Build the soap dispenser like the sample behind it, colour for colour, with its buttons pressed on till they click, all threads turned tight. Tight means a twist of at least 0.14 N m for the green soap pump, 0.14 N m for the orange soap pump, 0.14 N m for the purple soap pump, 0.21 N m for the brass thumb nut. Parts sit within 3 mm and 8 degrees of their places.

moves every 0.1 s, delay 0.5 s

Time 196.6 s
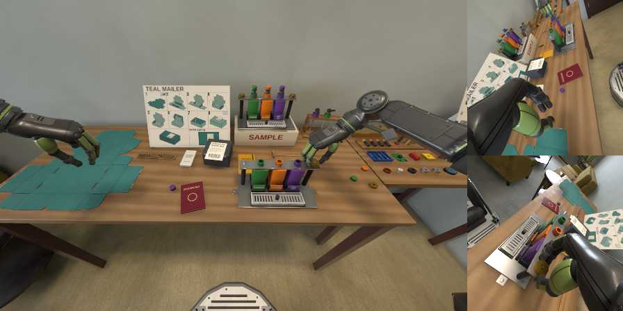C544 R573599346501600500400501493027t515525624i524567626m506567625r490540566l479539560e618550281 L400573323500600501412501453014t515468624i523439626m507439625r490460566l479461559e367552246 E500543

R502499497500547500500t503523493i498487496m500491495
R501499497501546500500t504526491i498486495m499489495r500500497l501500497
R500499498501544500500t505526491i497485495m499488495r500500497l501501497
R500499498500541501500i497485495r500500497
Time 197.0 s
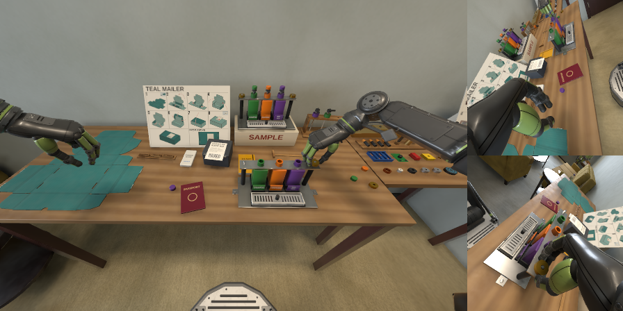C544 R573599346501600500400501496024t515526624i524566626m506564626r490540566l479539560e618551281 L400573323500600501412501453014t515468624i523439626m507439625r490460566l479461559e367552246 E500543

R500499498500540501500r500500497l500500498e503493491
R499499498501540500500r500500497l500500498
R499499498501540499500
R499499498500542500500
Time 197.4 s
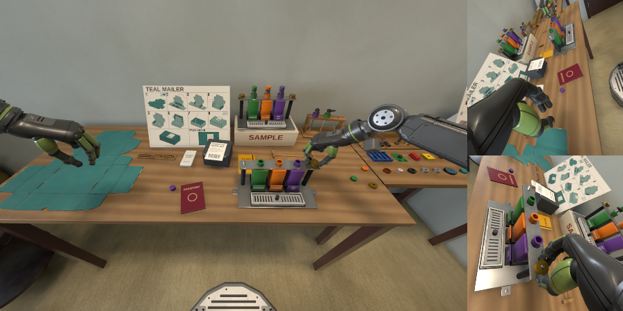C544 R573599346501600500422501562020t513529624i525564625m506563625r490540562l479539556e626549268 L400573323500600501412501453014t515468624i523439626m507439625r490460566l479461559e367552246 E500543

R498499498500546500500t506526491r500501498l500501499
R498499499500549500500
R498499499500550500500
R498499500500551499500t507526490r499501499l500501499
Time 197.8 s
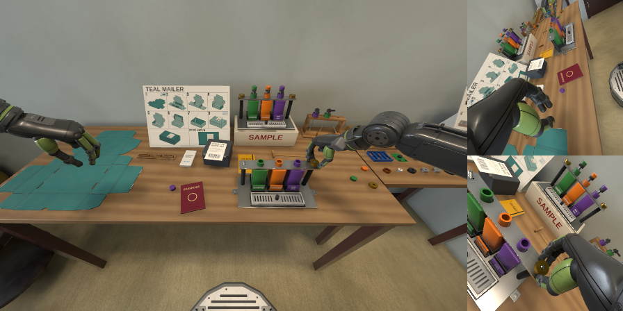C544 R573599346500600500471500596020t513529624i524564625m506563625r491540559l479540553e628547263 L400573323500600501411501453014t515468624i523439626m507439625r490460566l479461559e367552246 E500543

R498499500500552499500e467492541
R499499501500552500500
R499499501500552500500r500502499e464487533
R499499501499552500500e460473528
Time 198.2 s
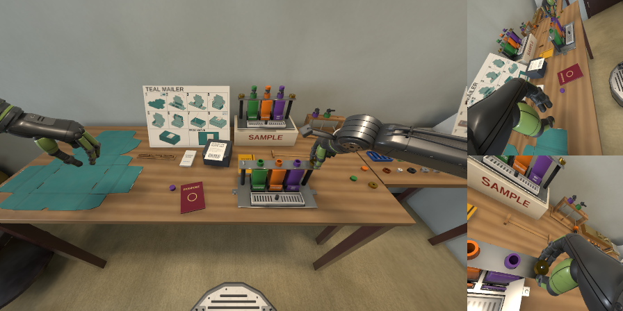C544 R573599346500600500530500595020t513528624i524564625m506563625r491541557l479541552e623545271 L400573323500600501412500453014t515468624i523439626m507439625r490460566l479461559e367552246 E500543

R499499501499552499500e458468523
R500499501500542499500e468480516
R500499502501522500500
hold
